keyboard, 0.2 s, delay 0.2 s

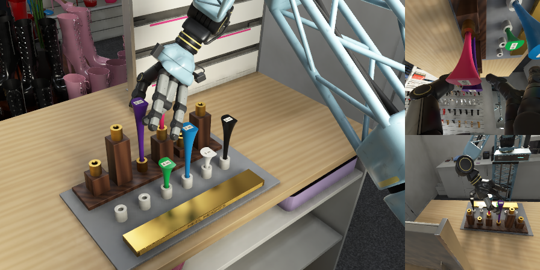R -125 532 882, -56 77 -30, 46 -2 -89, 59, tips 0 -42 176, 30 120 161, 0 41 178, -30 117 163. Camera 736, 2 57 82, 100 -3 0

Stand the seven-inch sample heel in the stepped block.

> d4 r10 w2 z2 index 0 1 -1
